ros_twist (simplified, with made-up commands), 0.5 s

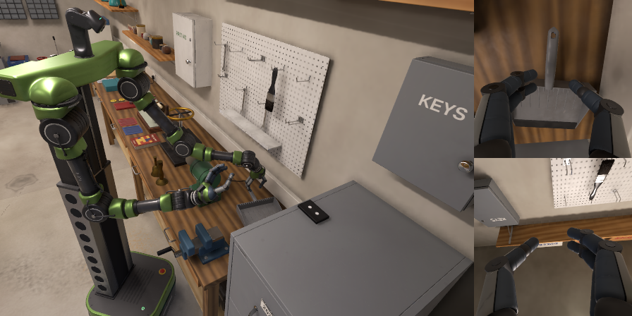R 616 -37 477, 55 56 62, -71 70 0, 44, tips 0 -31 146, 12 30 147, -12 30 147. L 702 346 115, -4 7 -100, 83 56 1, 49, tips 0 34 145, 12 -32 146, -12 -33 146. Camera 824 -922 1151, -16 82 -55, 97 23 6

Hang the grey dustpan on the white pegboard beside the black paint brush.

right_twist: {linear: {x: 0.000, y: 0.000, z: 0.000}, angular: {x: 0.00, y: 0.00, z: 0.00}}
right_gripper: {position: 0.045}
right_thumb: {thumb_x: 0.000, thumb_y: 0.000, thumb_z: 0.000}
right_index: {index_x: 0.000, index_y: 0.000, index_z: 0.000}
right_middle: {middle_x: 0.000, middle_y: 0.000, middle_z: 0.000}
left_twist: {linear: {x: -0.012, y: 0.008, z: -0.042}, angular: {x: -0.01, y: 0.02, z: 0.00}}
left_gripper: {position: 0.032}
left_thumb: {thumb_x: 0.000, thumb_y: -0.028, thumb_z: -0.004}
left_index: {index_x: 0.000, index_y: 0.021, index_z: -0.002}
left_middle: {middle_x: 0.000, middle_y: 0.020, middle_z: -0.002}
